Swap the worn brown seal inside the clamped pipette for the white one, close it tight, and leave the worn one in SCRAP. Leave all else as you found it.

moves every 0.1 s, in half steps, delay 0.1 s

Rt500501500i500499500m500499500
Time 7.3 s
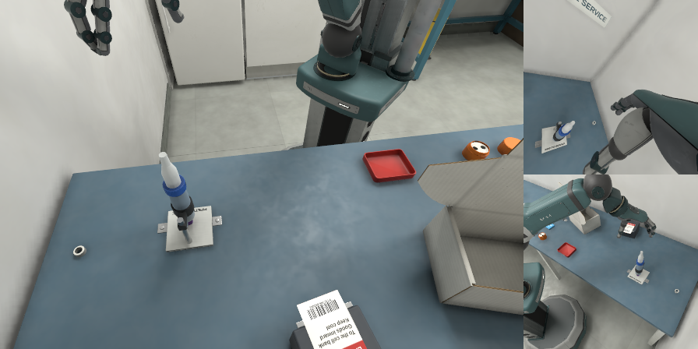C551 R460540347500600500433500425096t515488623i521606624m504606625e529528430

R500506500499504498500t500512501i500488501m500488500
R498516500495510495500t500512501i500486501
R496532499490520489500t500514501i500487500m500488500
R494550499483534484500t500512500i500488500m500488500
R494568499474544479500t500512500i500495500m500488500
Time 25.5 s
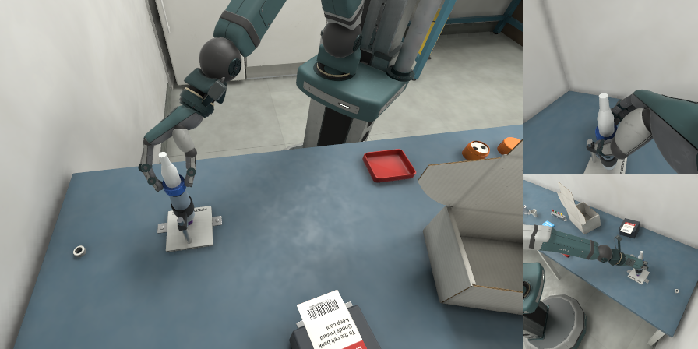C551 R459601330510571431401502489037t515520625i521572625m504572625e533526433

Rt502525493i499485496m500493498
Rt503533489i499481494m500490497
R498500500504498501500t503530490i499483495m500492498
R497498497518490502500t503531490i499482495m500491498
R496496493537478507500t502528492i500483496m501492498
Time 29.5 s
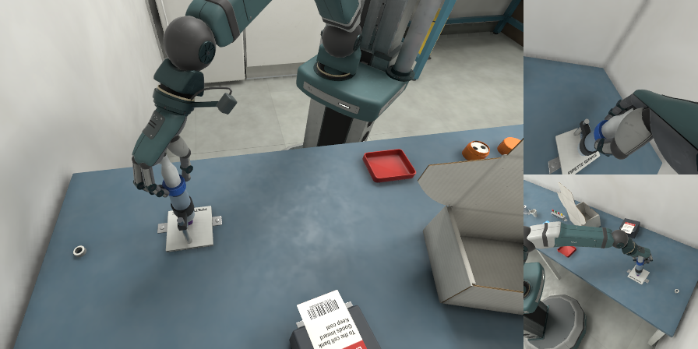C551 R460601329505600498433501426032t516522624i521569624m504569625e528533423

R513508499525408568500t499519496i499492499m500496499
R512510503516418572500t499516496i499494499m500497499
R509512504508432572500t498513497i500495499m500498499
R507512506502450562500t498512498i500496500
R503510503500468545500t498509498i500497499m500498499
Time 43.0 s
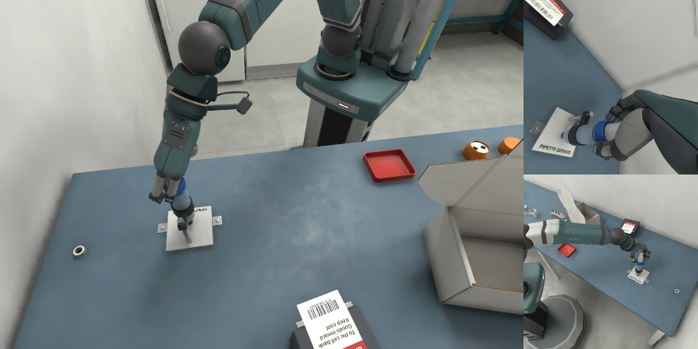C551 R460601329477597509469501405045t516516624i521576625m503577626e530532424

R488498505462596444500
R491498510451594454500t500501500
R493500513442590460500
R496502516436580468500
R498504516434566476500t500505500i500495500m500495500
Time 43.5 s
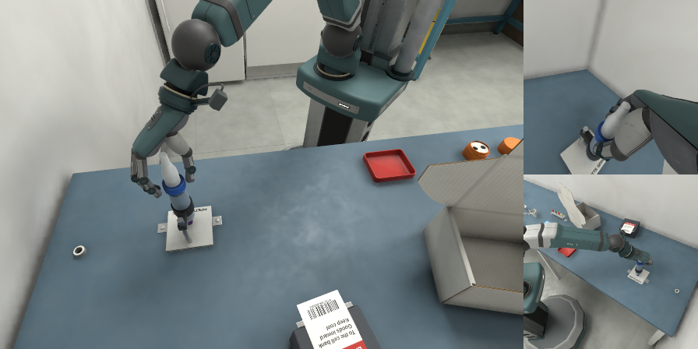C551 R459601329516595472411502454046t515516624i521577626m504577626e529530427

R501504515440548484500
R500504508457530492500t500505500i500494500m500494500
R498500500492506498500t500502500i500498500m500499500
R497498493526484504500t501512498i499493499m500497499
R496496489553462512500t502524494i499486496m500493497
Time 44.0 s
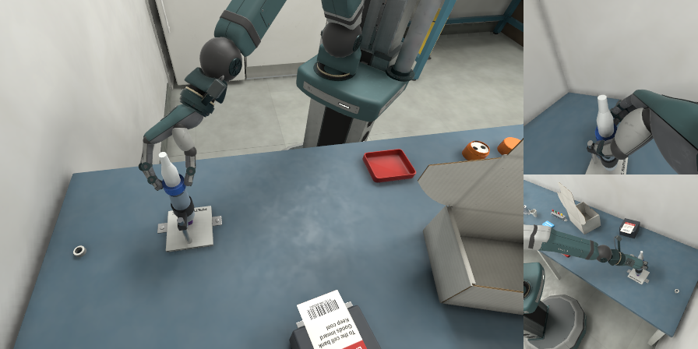C551 R459601330511575434401503486037t515519625i521571626m504572626e533526433

R497494487565444520500t503530491i499483495m500491497
R499496485567426530500t502527492i500485496m500493498
R503496486563412538500t501527492i500485496m500493498
R507498487553406545500t500524493i499487496
R511502490545402552500t499521495i499489497m500495499
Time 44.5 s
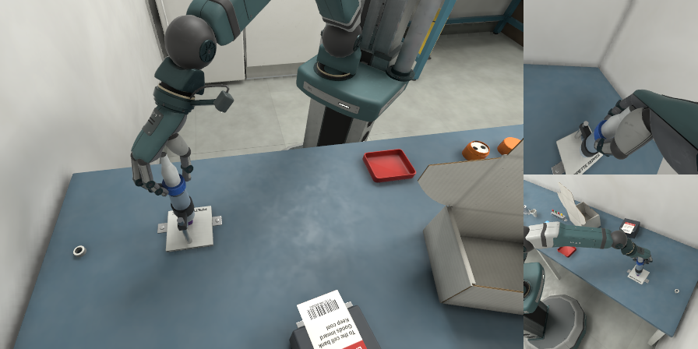C551 R460601329509599493427502432032t517521624i522568625m504569625e528532424

R514504495535404562500t499517496i499492498m500497499
R515508499525406568500t498514497i500493499m501498499
R514510503516418572500t498512498i500495500
R511512505508432572500t497510498i500495499
R507512506502450562500m500498499
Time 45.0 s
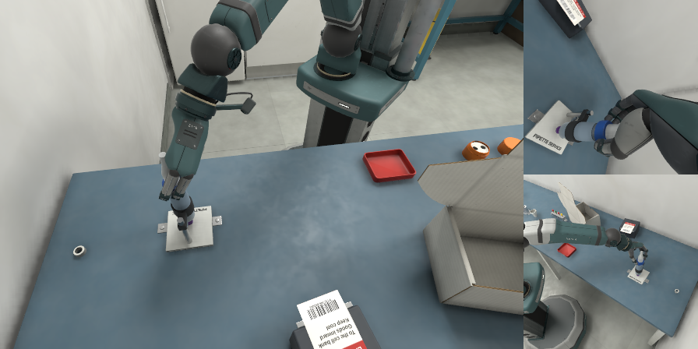C551 R461601329455589504492501400033t516521624i522569625m504570625e532530426

R503510505498470545500t498508498i499496499
R498504500500494510500t500503500i500499500m500499500
R493500496504516474500t501499500i500501500m500501500
R487496493504538448500t501497500i500503500m500503500
R487494493499556434500t501495500i500505500m500505500
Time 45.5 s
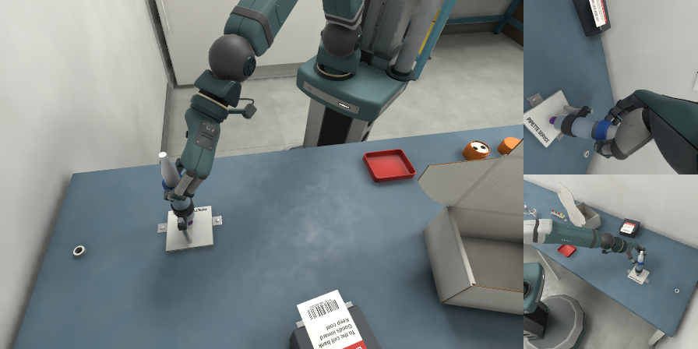C551 R461601329440580497507502400037t516519624i522571625m504571625e535527429

R487494495490572430500t500495500i500507500m500505500
R486494499481586432500t499497500i500505500
R485496503472594438500t499500500i500502500m500502500
R486498505462596444500
R489498510452594452500t500502500
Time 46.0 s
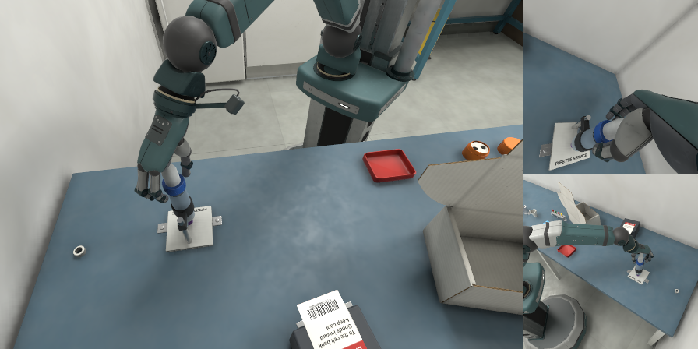C551 R460601329502600501438502421047t515515624i522577625m504577625e528534422

R492500515442590460500t500501500
R496504516434580468500
R498504516432566474500t500505500i500496500m500495500
R501504513442546484500
R502504509457528492500t500505500i500496500m500495500
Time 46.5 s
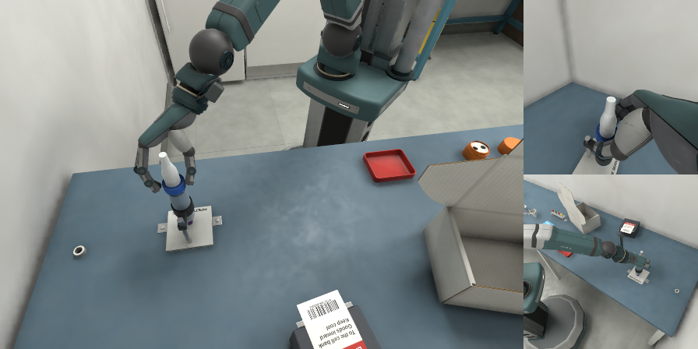C551 R459601330513579441402502482042t515518624i522575625m504575625e532527431

R500502502492506498500t500499500i500496500m500496500
R497498495526484504500t500505499i499498500m500498499
R497496487553462512500t501518496i499491498m500495498
R499494485565444520500t502531491i499484496m500492497
R499494485567428530500t502533489i500483495m500491497
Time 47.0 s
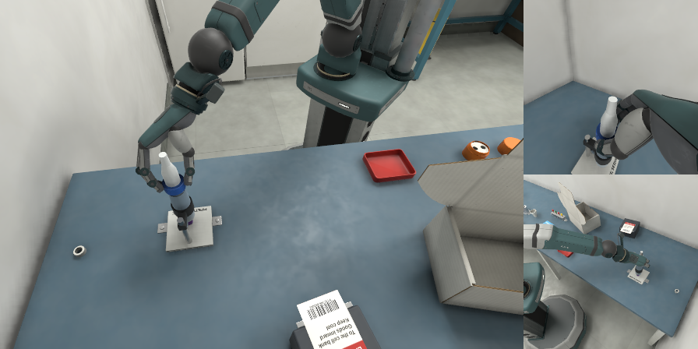C551 R460601329516587454404502471033t516522624i521569625m504571625e532527431

R501496486561414537500i500482495m501489497
R507498489553406545500t501530490i499484495m501490497
R510502492543402551500t501527492i499486496m501491497
R512504495535404562500t500522495i499490498m500493498
R513506499525408568500t499517496i500493499m500495498
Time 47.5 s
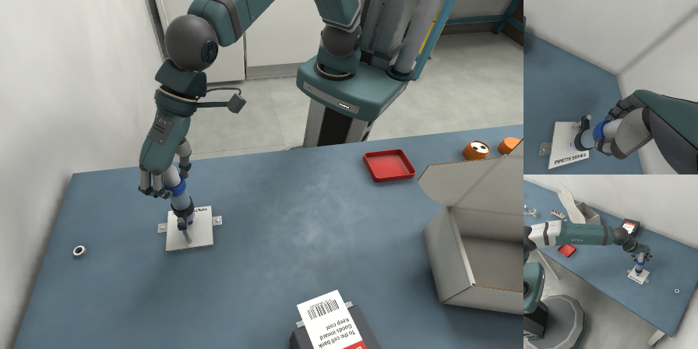C551 R460601329495600505447502415032t516522624i521569624m504570625e528534422

R512510503516418572500t498513497i500495499m500497499
R509512504508432572500t498510498i500497500m500498499
R507510506500452562500t498508499i499498500
R505510505497468549500t498512498i499495499m500497499
R501506502497484528500t498515497i499492498m500495498
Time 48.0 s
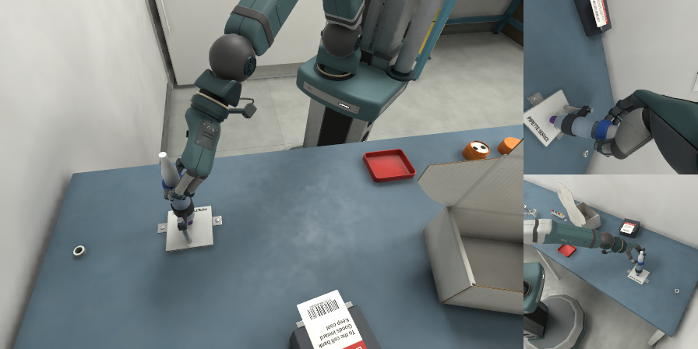C551 R461601330433574492514502401034t516522624i521570625m504571625e535527429

R500504500500494510500
Rt500515497
hold
R496500499t501512498i500494499m500496499
R496490499498502500500t500504500i500498500m500498500
R496478499496502499500t500499500i500501500m500501500
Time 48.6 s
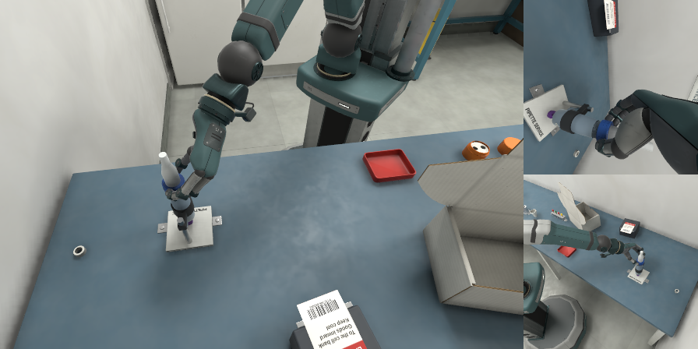C551 R462601330428568488519503402033t515522624i521570625m504571625e537526430

R496472499496502501500t499497500i500503500m500503500
R496472499496502501500t499495500i500505500m500505500
R498482500i500506500m500506499
Ri500504501m500504500
Rt500499500
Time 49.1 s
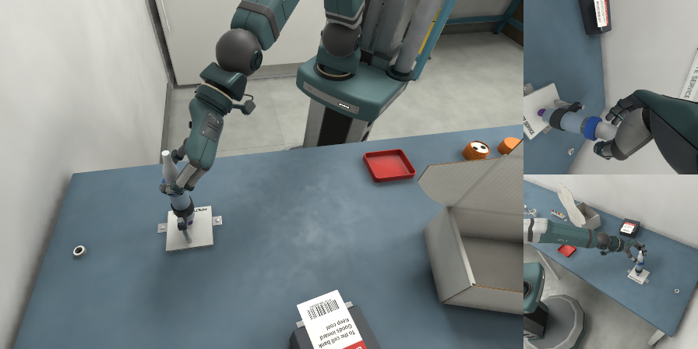C551 R461596329428568487517500401042t515517625i521574625m504575626e538525432

Rt501507500i500495500m500495500
R500500500
Ri500494500m500495500
Rt500505500i500495500m500495500
Rt500505500i500495500m500495500
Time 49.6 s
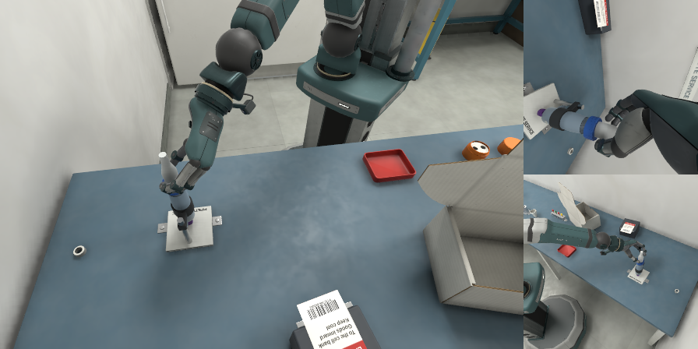C551 R461595329428568487517500401035t515522625i521572625m504573625e538525432

Rt500505500i500494500m500495500
Rt500505500i500495500m500495500
Rt500500499i500495500m500495500
Ri500499500m500495500
Rm500495500
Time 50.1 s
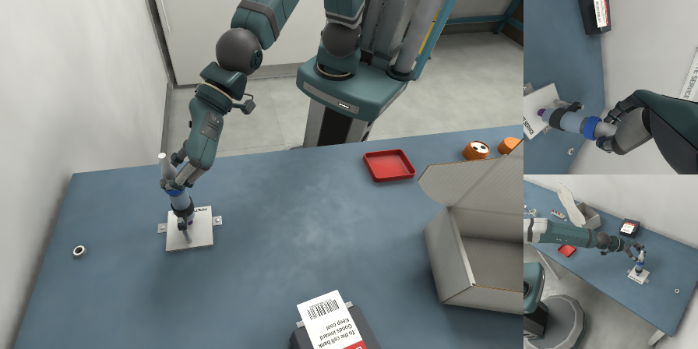C551 R461595329428568487517500401024t515526625i521565626m504565625e538525432

Rt500501500m500494500
Rt500505499i500496499m500499499
Rt500509498i500493498
Rt501512497i500492498m501499498
Rm501497499
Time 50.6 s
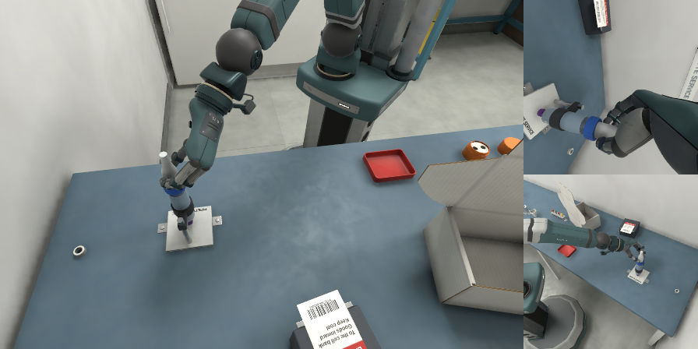C551 R461595329428568487517500401022t515526624i521563625m504562625e538525432

Rt500507499i499495499m500498499
hold
hold
R500488500500502498500
R500472500501502496500
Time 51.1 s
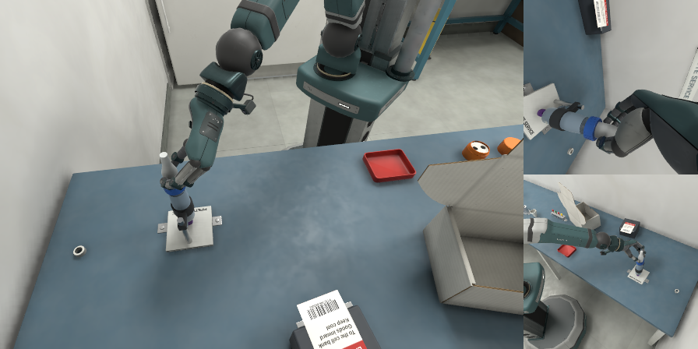C551 R461595329428568487517500401022t515526624i521563626m504563625e538525432

R498450500501502496500
R500432500499504494500
R511436505499502494500t499508498i500493498m501498500
R527458508501500494500t500504499m500498500
R550490516500496498500
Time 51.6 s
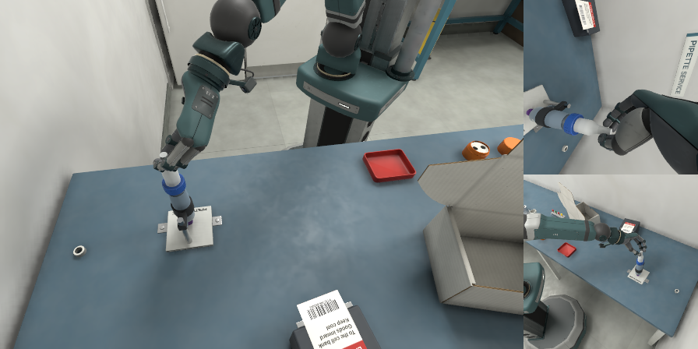C551 R462583330431571489515500401012t515533623i521558624m504561624e540523434

R568522524500492500500t500499502i500500502m500497501
R572554525500492500500t500500502m500497501
R567578522500492498500i500498501m500496501
R559594520502492499500t500504500i500494500m500495500
R544580514t500505500i500494500m500494500
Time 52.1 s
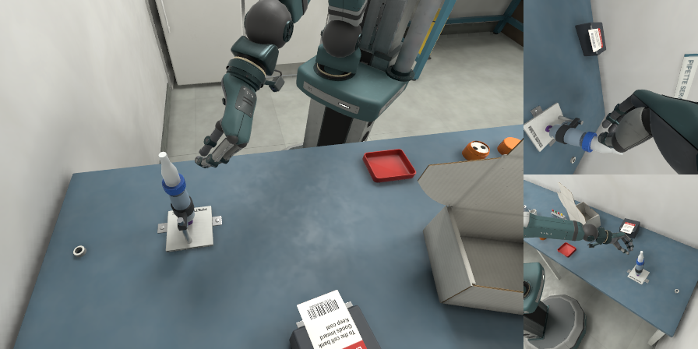C551 R478591335432572485521499402008t515534624i521557626m504556626e547519441

R521542507500498500500t500505500
Rt500505500i500497499
Rt500505500
R500500500500500500500t500502499i500498499m500499499
Rt500497500i500502500m500503500
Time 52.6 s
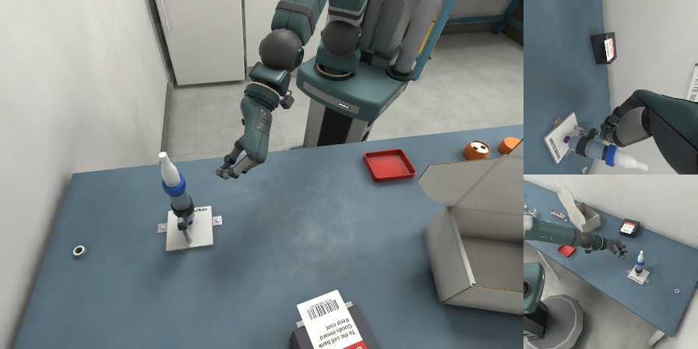C551 R484602337433572484523500403000t515540625i521551626m504551626e547519441

Rt500486500i500512501m500514501
Rt500479500i501522501m500525501
Rt500478500i500522500m500524500
Ri500517499m500515499
Rm500507499
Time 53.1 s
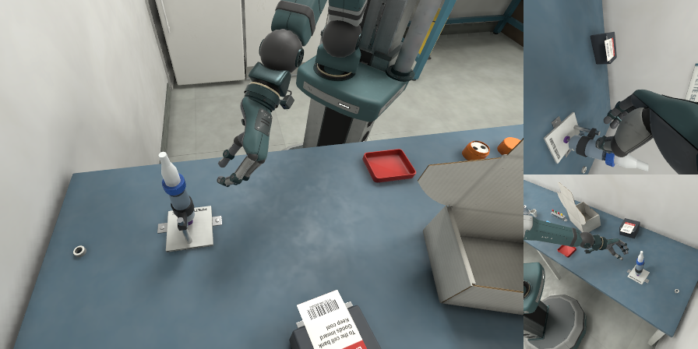C551 R484602337433572484523500403035t515521625i521571627m504573626e547519441

hold
hold
hold
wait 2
R495494497t500499500i500501500m500501500
R485486492501500502500
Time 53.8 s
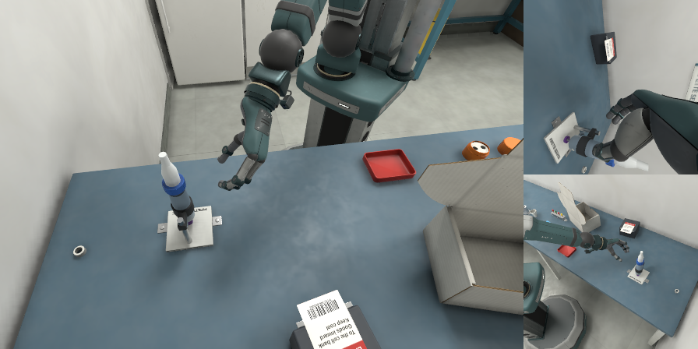C551 R483602337433572484523500403051t515514625i521580626m504580625e547519441

R470474487501500504500
R459466480501500506500
R452468478501500506500
R449480480503502505500
R452500485501504504500
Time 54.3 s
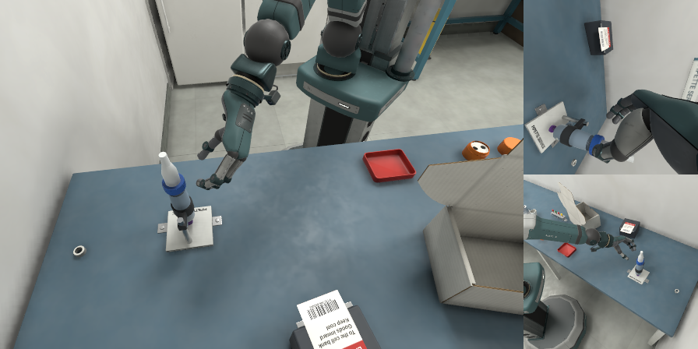C551 R474595332429569485523502403052t515513625i521580626m504580625e544520438

R458518488
R463528493500504502500
R465530494500504500500t500506500i500494500m500494500
R472526496500504500500t500504500i500498500m500499500
R482518498t501515498i500491499m500496499
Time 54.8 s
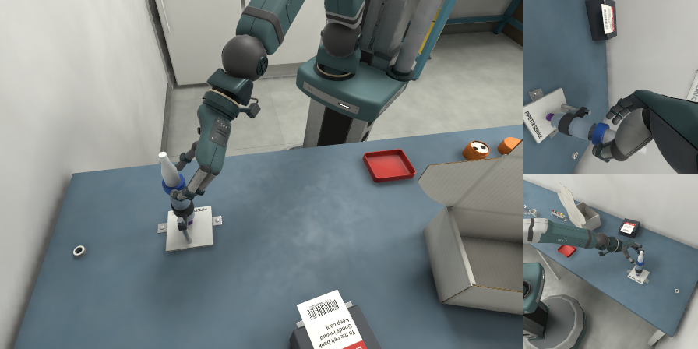C551 R463600330428569488519503402047t515516625i521577626m504578625e538524431

R490508500t500505500i500494500m500495500
Rt500499500i500495500m500496500
Ri500497500m500496501
R500500498499502498500t500505499i500497499m500499500
R499498498502510482500t501518497i499489498m500496499
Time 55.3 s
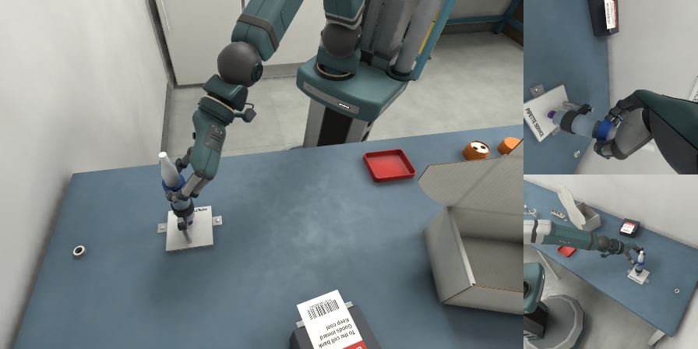C551 R461602329428568488518503402038t515519624i521571625m504573625e537526430

R495494497504522464500t501520495i499488497m500496498
R491492494502540447500t502520495i499488497m500496498
R487492493497556434500t502520495i500487497
R485492494490574430500t502521494i500486496m500496499
R484492496482586430500t502523494i499485496
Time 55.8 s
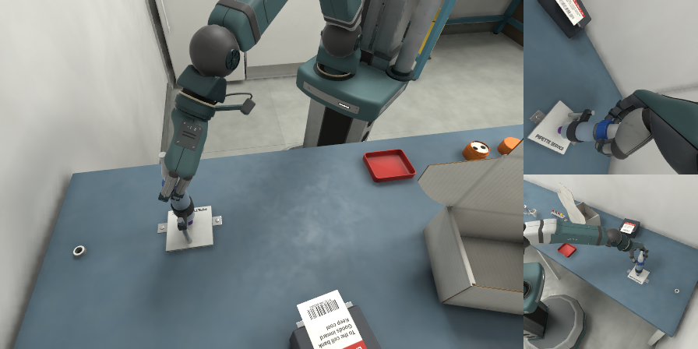C551 R461601329464593507484502401033t515522624i521570625m504571624e532530425

R485494501470594437500t503524493i499484495m501495499
R487494503460598445500t503522494i499485496m501496500
R490496508450596451500t503520495i499487496m500497500
R491498512442592458500t503518496i499488497m500498500
R495500513434580468500t503516496i499491497
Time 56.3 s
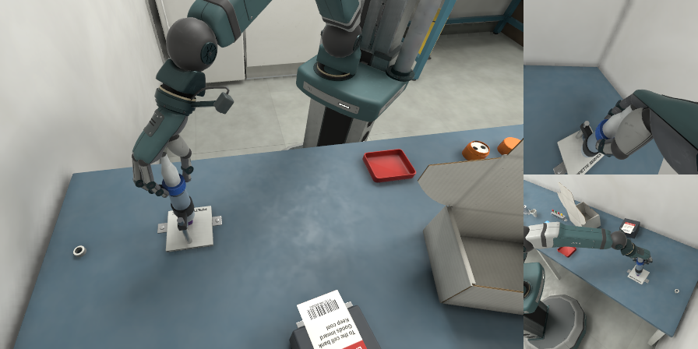C551 R460601329515597479415502447032t514522624i521569625m504570624e528532425

R499502514432566476500t503514497i499492498m500499500
R499502514440548484500t503513497i499493498
R500502510453530491500i499492498
R501498506472516496500t503514497i500491498
Rt503515497i500490498
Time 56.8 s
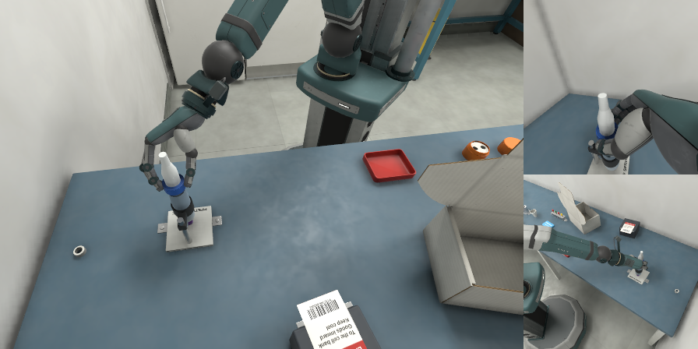C551 R460601330509569428401502490034t515522624i521570625m504572624e533526433

Rt503517496i500489497m501497499
R500496502
R500496502504498501500t503516497i499490497m500497500
R498494500518490502500
R497492495535478506500
R498490489554460513500
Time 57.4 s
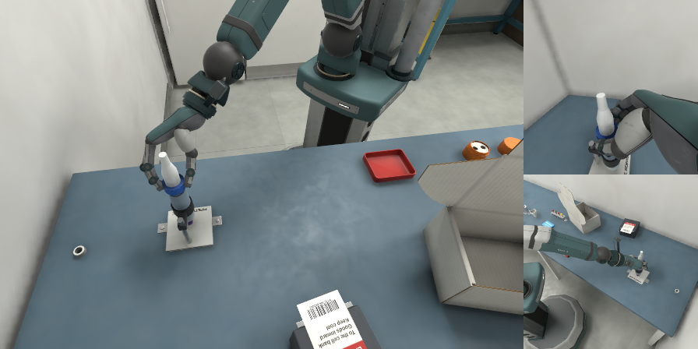C551 R459601330510572431401503489034t515522624i521569625m504571625e533526433

R499490487565444520500
R501492486567426530500t502514497i500493498m500499500
R505494487563412538500t501514497
R509496488555404546500t500513497i500494499
R512500491545402552500
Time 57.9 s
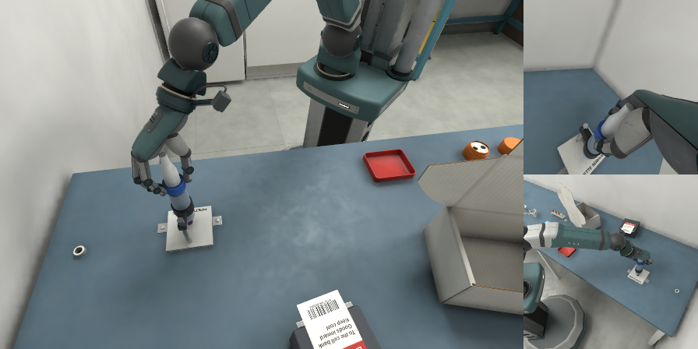C551 R460601329512598486421501439034t517521625i521569625m504571625e528532425

R515502495535402560500
R516504500527406568500
R516506504518418572500
R513510505510432570500t499513497i499492498m501499499
R509510504502450560500t498514497i499491498m501498499
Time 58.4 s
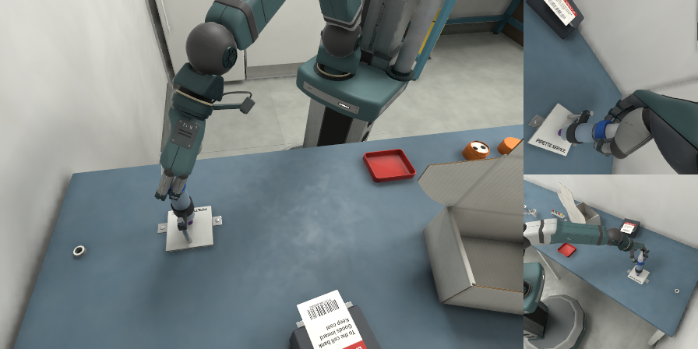C551 R461601329455589504492500400033t517522624i521570625m504571625e533529426

R505508503498470545500t499510498i500493498m500498499
R500504500499490514500t500503500i500498500m500499500
R497500497504508484500t500499500i501501500m499501500
R493498496505524462500t500497500i500503500m500503500
R491496494504538450500t500496500i500505500m500506500
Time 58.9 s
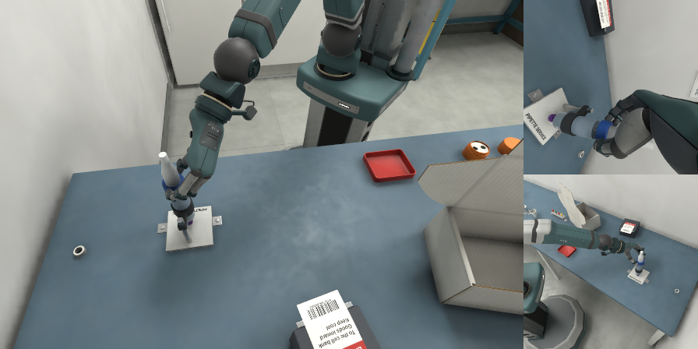C551 R462601329434575493513502401035t517520625i521570625m504571625e536526429

R489494493497550442500
R489494495493560443500i500504500
R488494499486566445500t499499500
R487496501483570451500
R489498502479566460500t498500500
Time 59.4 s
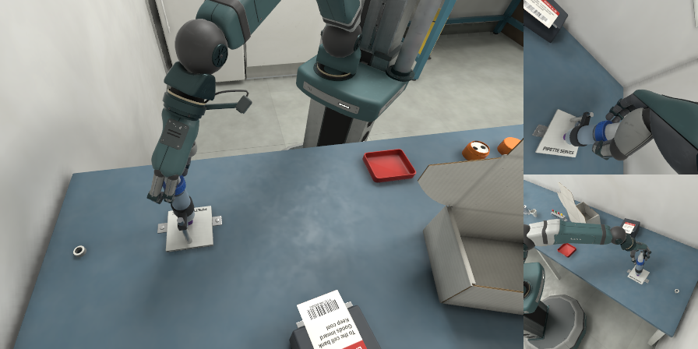C551 R461601329475596509473502404045t517517625i521576625m504577625e529533423

R491500502479558468500t499506500i500496500m500496500
R493498504481546477500
R495498503485532484500i500496501m500496501
R500498500497506497500t500500499i500496500m500496500
R502500499508480510500t501508498m500499499
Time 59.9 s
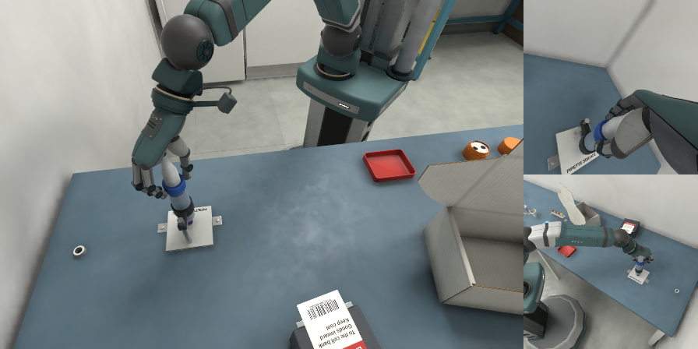C551 R460601329509599494427503431038t515520625i521573625m504573625e527533423

R505500497518460521500t502519495i499490497m500496498
R507500496520448529500t502530491i499484495m500493497
R507502496522438538500t502532489i499482494m500491497
R509502498520432546500t502532489i500481494m501490497
R510504500516432553500t502531490i500482495m501491498
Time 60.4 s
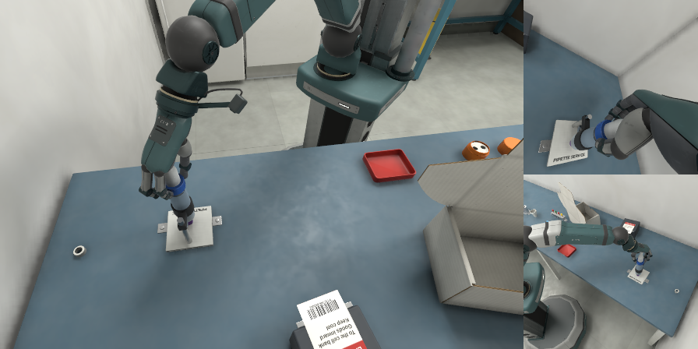C551 R461601329488599508456502410032t516523624i521569624m504571624e528533422

R510506502511434558500t501529491i499484496m501492498
R509508504505444557500t501526493i499487497m500494498
R507510504501454556500t500518496i499491498m500496498
R505510503497466547500t500506499i500497499m500498499
R501508502496478534500t500499500i501501500m500501500
